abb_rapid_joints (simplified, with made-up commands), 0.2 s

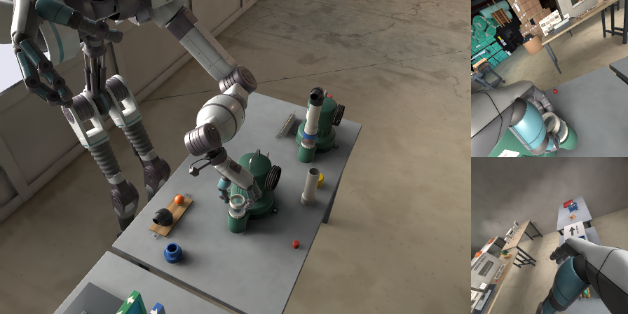R joints 21 121 25 125 -99 70 -25, 619 -374 783, 79 34 -51, 22 -93 -28, 119, tips 21 -14 152, 30 130 154, 6 130 155. L joints 61 18 -63 103 10 -104 86, 673 -31 143, 0 -2 -100, -89 -46 1, 49, tips 22 -23 153, 34 -93 155, 9 -93 154. Torso joints 515. Base. Camera 1171 -657 1125, -45 55 -70, 77 64 1
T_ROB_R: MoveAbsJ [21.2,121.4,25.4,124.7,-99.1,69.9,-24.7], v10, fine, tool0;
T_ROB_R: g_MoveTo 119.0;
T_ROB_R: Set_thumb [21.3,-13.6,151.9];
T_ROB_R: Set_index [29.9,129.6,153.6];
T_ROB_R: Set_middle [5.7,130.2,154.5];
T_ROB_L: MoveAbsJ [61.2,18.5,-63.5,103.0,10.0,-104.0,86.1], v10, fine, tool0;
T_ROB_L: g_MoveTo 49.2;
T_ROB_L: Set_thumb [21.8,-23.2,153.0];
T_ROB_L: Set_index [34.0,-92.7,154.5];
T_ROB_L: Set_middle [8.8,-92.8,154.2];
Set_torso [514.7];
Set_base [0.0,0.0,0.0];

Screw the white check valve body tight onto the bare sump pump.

T_ROB_R: MoveAbsJ [21.2,121.4,25.4,124.7,-99.1,69.8,-24.8], v20, fine, tool0;
T_ROB_L: MoveAbsJ [61.8,19.7,-64.6,103.7,10.6,-101.4,83.4], v30, fine, tool0;
T_ROB_L: g_MoveTo 34.2;
T_ROB_L: Set_thumb [21.8,-27.9,153.1];
T_ROB_L: Set_index [34.0,-87.6,154.5];
T_ROB_L: Set_middle [8.8,-87.9,154.2];
Set_base [0.0,0.1,0.0];
